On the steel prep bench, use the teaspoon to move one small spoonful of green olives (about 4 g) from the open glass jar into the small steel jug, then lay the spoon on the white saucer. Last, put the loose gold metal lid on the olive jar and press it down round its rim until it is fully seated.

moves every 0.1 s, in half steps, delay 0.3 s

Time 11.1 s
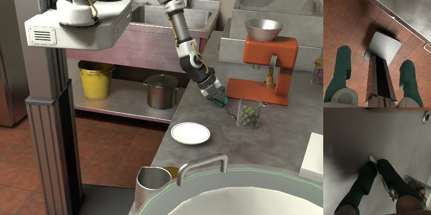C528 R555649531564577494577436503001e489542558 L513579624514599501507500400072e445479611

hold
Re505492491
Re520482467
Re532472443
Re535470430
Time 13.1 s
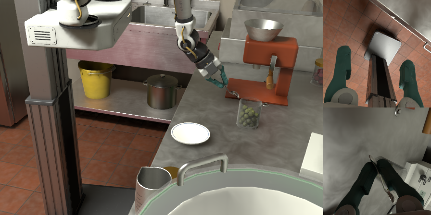C528 R552625525566575493574436522001e493514521 L513579624514599501507500400072e445479611

R508452468430442494500
R509454466430444494500
R510458464428446495500
R510462464428448495500
R513464465425450494500
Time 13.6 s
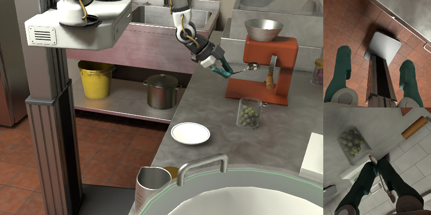C528 R554613517575565490541465584001e487506529 L513579623514599501507500400072e445479611

R513466465424452496500
R515466463422454497500
R513470465422456497500e500524546
R514472466422458497500
R514476466419460496500
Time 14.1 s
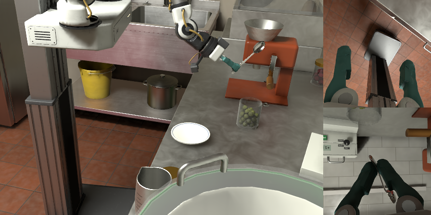C528 R557604508583555487498527596001e485506537 L513579623514599501507500400072e445479611

R514478466419462496500
R514480469418464498500
R514482469416468499500
R512484470416470499500
R512486473416472499500
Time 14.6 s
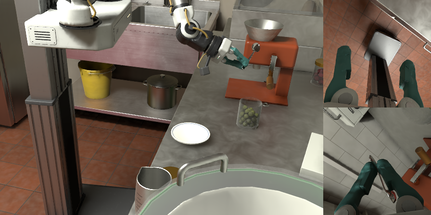C528 R562598500589543484470581550001e486514547 L513579624514599501507500400072e444479611

R510490477414474500500
R509494478414476500500e494600542
R507496480413476501500
R507498482413480501500
R503500488420484501500
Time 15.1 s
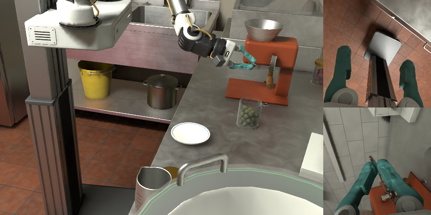C528 R565595493593530481466590474001e487531559 L513579624514599501507500400072e444479611

R503504490429486499500
R500506493446490499500
R499504496464494500500
R498502497483498501500
hold
